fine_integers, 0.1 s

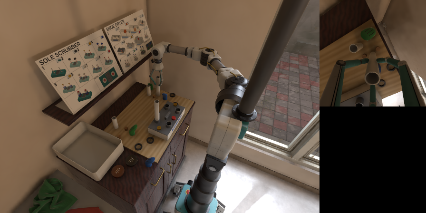R 599 -495 136, 0 0 -100, -87 -49 -1, 27, tips 0 -20 199, 17 10 199, -17 10 199. Base. Camera 44 551 1019, 33 -64 -69, -89 -46 0
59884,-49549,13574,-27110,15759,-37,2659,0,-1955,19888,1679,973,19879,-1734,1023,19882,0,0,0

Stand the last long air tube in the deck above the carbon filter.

59893,-49551,13566,-27109,15761,-43,1048,0,745,18688,-1821,-1027,18079,1866,-1077,18082,-1,-7,-1
